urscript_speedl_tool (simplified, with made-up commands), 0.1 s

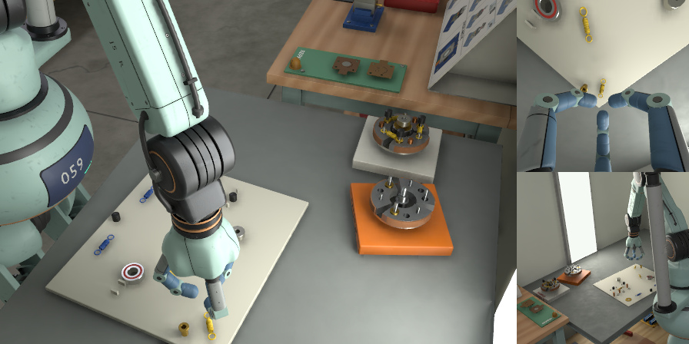R -73 645 463, 0 100 0, 99 0 -11, 19, tips 0 -18 133, 15 9 132, -15 9 132. Base. Camera 717, 0 67 74, 100 0 0

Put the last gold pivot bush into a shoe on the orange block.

speedl(in_tool([-0.057, -0.074, 0.073, -0.01, 0.05, 0.35]), a=5)
rq_move(220)
set_thumb([0.000, 0.000, 0.000])
set_index([0.000, 0.000, 0.000])
set_middle([0.000, 0.000, 0.000])
set_base([0.000, 0.000, 0.00])
